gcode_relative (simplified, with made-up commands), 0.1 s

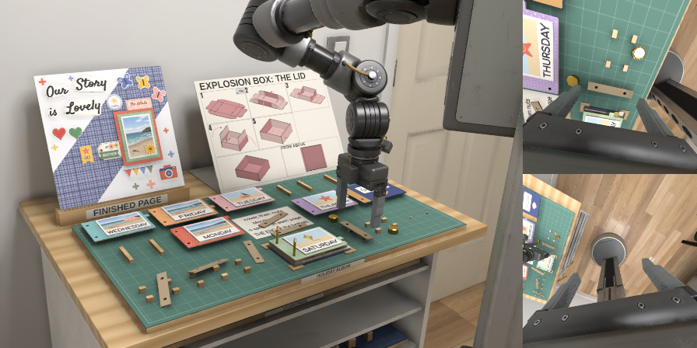R 305 -86 1318, 0 0 -100, 0 -100 0, 110. L 340 320 908, 0 0 -100, -64 -77 0, 100. Base. Camera -842 189 1448, 89 27 -37, 30 -95 3

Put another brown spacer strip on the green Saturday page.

T2 G91 G1 X-0.4 Y-0.2 Z-5.4 A0.0 B0.0 C0.0 S104.0
